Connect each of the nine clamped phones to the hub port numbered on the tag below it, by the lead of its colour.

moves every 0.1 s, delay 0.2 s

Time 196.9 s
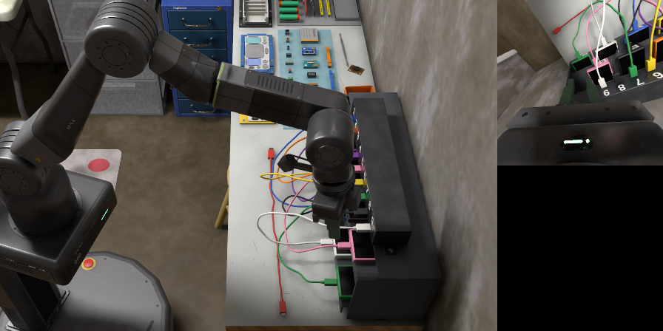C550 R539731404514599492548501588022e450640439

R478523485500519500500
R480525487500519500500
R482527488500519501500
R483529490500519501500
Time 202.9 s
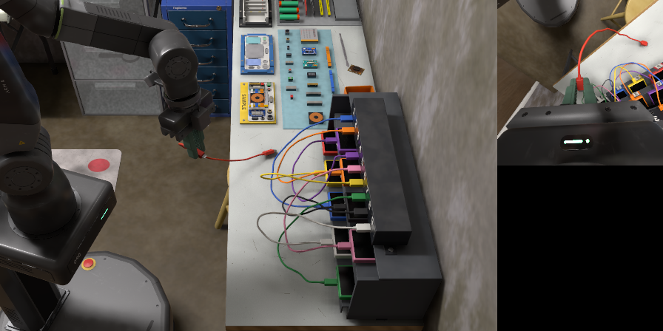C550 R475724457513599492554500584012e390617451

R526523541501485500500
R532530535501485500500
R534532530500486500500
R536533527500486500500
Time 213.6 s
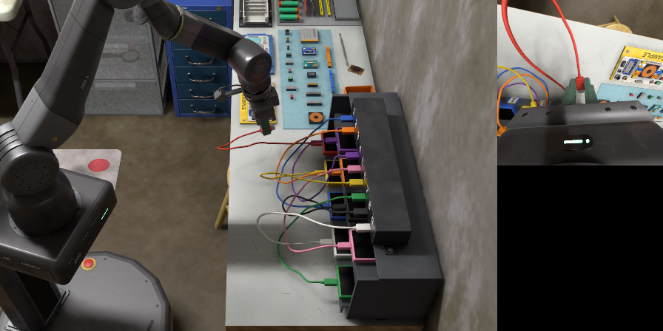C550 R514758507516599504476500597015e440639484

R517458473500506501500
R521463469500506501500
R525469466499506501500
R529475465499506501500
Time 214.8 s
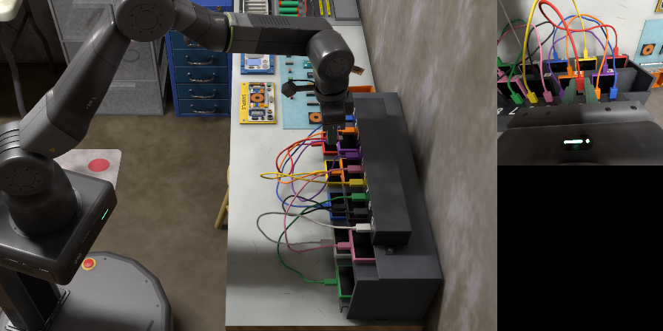C550 R551740474511599500499500600015e457647468

R505503499
hold
R499499500
hold
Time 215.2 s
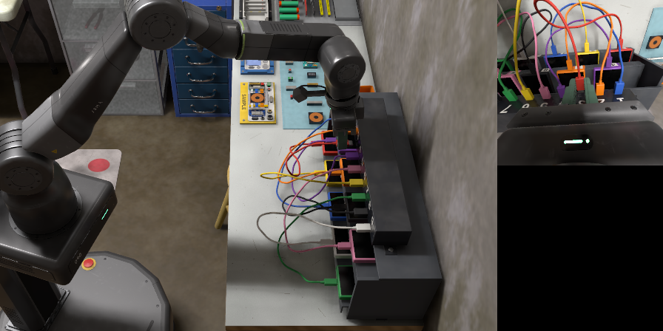C550 R554741474512599500499500600015e460650468

R499499499
hold
hold
hold
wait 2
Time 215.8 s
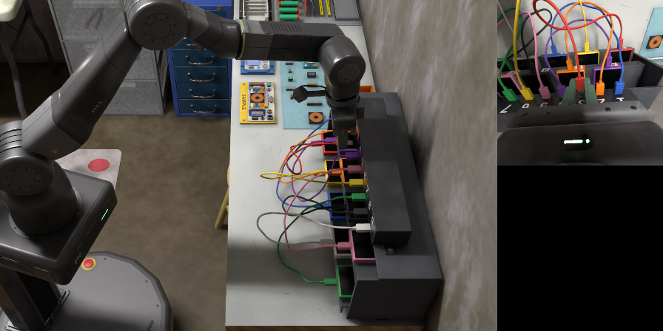C550 R554741473512599500499500600015e460650468

hold
hold
hold
R501499500
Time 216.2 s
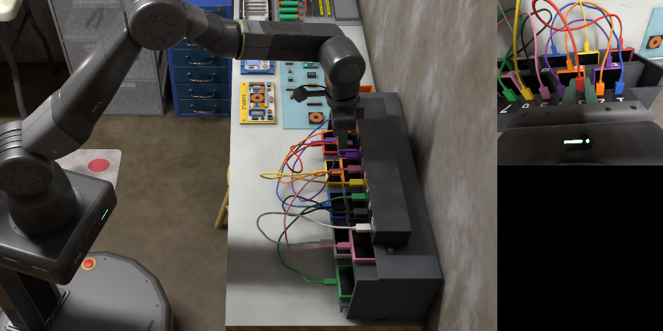C550 R554741474512599500499500600015e460650468

R503499500
R504499500
R504499499
R503499499
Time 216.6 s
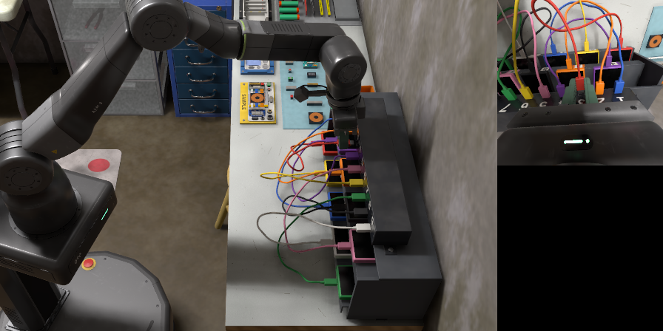C550 R555741474512599500499500600015e461651469

R504499499
R506499500
R509499500
R511499500
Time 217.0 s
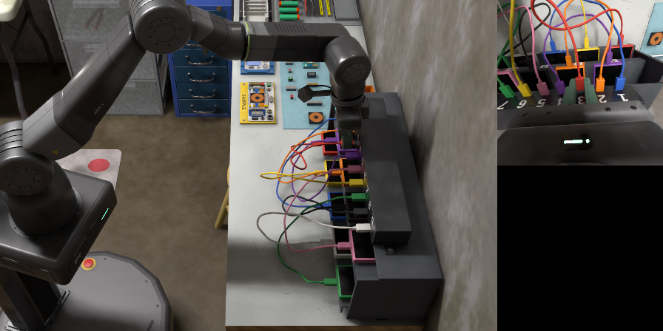C550 R557741474511599500499500600015e463653469

R510499499
R511499499
hold
hold
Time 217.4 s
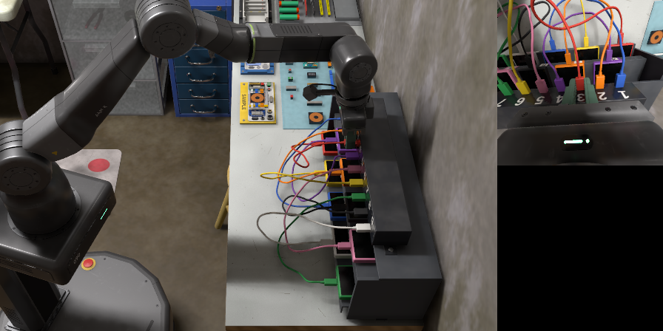C550 R558741474509600500500500600015e465656469

R506500499
R503500499
R500499499
R498499499
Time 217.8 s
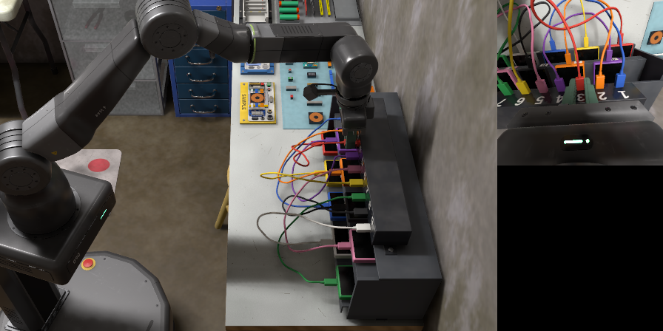C550 R558741474510600500499500600015e465655469

R498499499
hold
hold
hold
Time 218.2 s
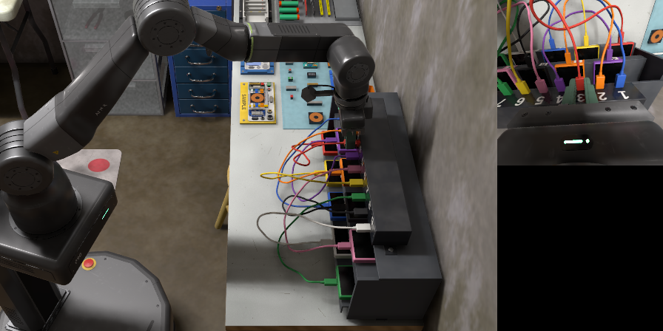C550 R558741474512599500499500600015e463654469

R498499499500500500510
R498499499500500500507
hold
hold
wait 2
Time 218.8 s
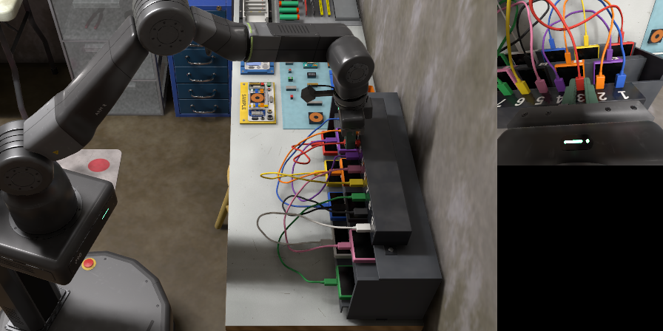C550 R558741474512599500499500600022e463653469

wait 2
R496490500
R491480499
R485467499500500498500
R479459499500500496500
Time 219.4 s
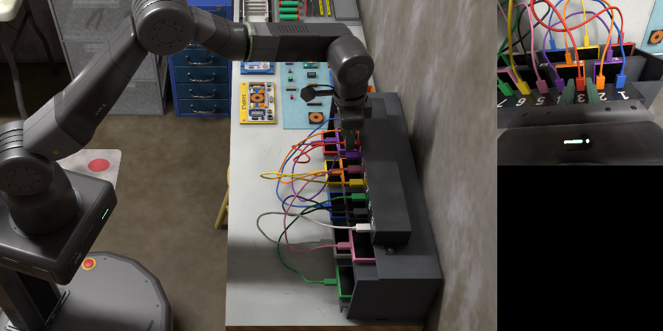C550 R557737474512599500499500600022e461651468

R468461498501500495500
R459471496501500496500
R453486494500500496500
R450500494500501496500
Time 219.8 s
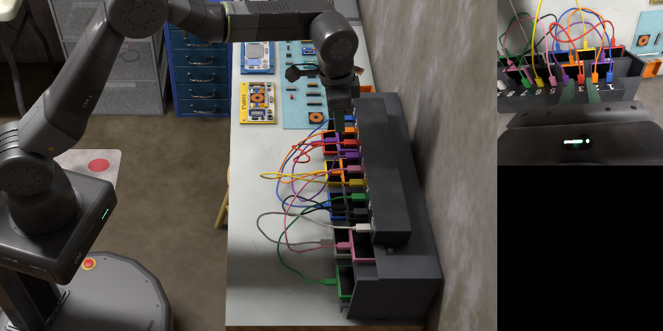C550 R544722473518598501499499600022e445637466

R449509495500500496500
R450514495500500496500
R450517494500500496500
R451519494500500496500
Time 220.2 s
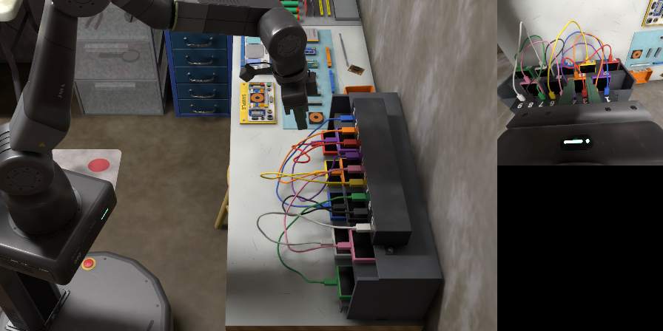C550 R525724471524597501499500600022e426626462

R451520494500500496500
R453521494500500497500
R457519495500500497500
R463516495500500497500
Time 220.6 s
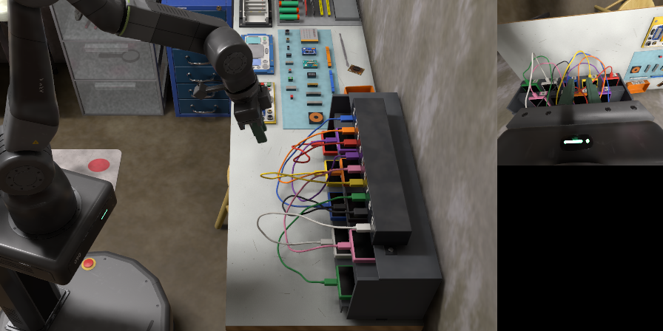C550 R504733469530595500500500600022e411621459

R473510496500500498500
R484505498500500499500
R493502499
hold
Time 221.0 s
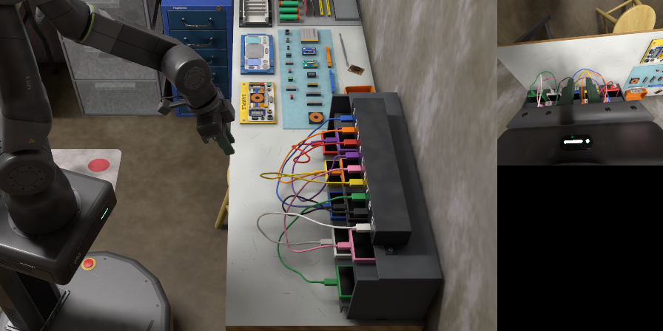C550 R490739468534594500500500600022e404619457

hold
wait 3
R500500500
hold
hold
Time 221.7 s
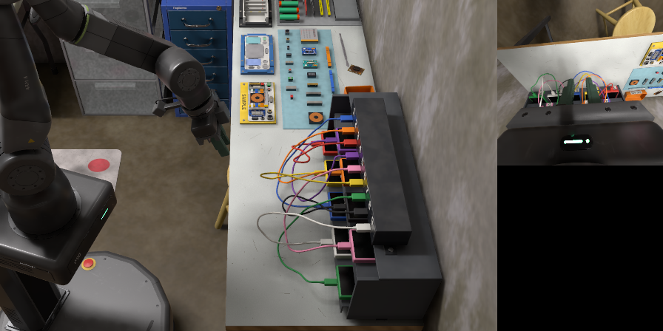C550 R489739468534594500500500600022e404619457

hold
R502501508
R506503518
R512506530
R518508539
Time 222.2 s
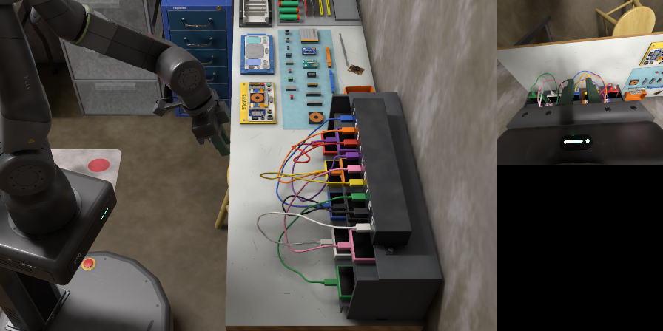C550 R490739470534594500500500600022e406620459

R524511543500500501500
R528514541
R532516537
R535517533
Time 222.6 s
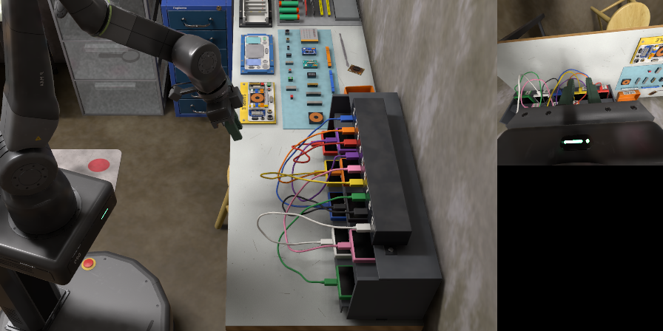C550 R499744487533594500500500600022e419625470

R538520528501500501500
R540522523
R542523516
R542523511
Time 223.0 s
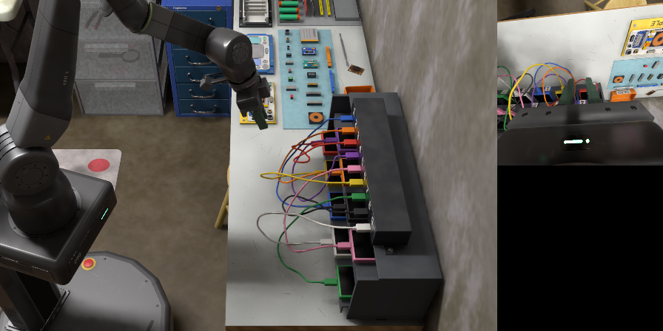C550 R518754502532595500500500600022e435635481

R539522506500500500500
R535520501
R528517499
R521514497
